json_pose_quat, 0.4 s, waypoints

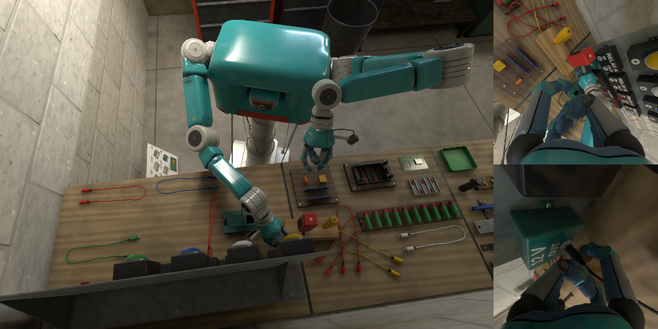R 616 141 927, 44 55 -71, -86 5 -50, 0, tips 0 22 80, 16 0 123, 0 -8 98, -17 0 123. L 418 187 1177, 61 10 -79, 70 39 59, 0, tips 0 -22 80, 16 0 123, 0 8 98, -15 0 123. Base. Camera 755 34 1860, -41 -6 -91, -17 98 1
{"right": {"position": [0.616, 0.141, 0.927], "rotation": [0.379, -0.690, 0.617, 0.019], "gripper": 0.000, "thumb": [0.000, 0.022, 0.080], "index": [0.016, 0.000, 0.123], "middle": [0.000, -0.008, 0.098], "ring": [-0.017, 0.000, 0.123]}, "left": {"position": [0.418, 0.187, 1.177], "rotation": [0.244, 0.506, 0.798, 0.218], "gripper": 0.000, "thumb": [0.000, -0.022, 0.080], "index": [0.016, 0.000, 0.123], "middle": [0.000, 0.008, 0.098], "ring": [-0.015, 0.000, 0.123]}, "base": [0.000, 0.000, 0.000]}

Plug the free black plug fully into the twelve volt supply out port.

{"right": {"position": [0.607, 0.140, 0.924], "rotation": [0.391, -0.693, 0.605, 0.016], "thumb": [0.000, 0.024, 0.085], "index": [0.017, 0.000, 0.124], "middle": [0.000, -0.017, 0.087]}, "left": {"position": [0.419, 0.187, 1.177], "rotation": [0.245, 0.510, 0.796, 0.216], "thumb": [0.000, -0.023, 0.085], "index": [0.015, 0.000, 0.122], "middle": [0.000, 0.016, 0.088]}}
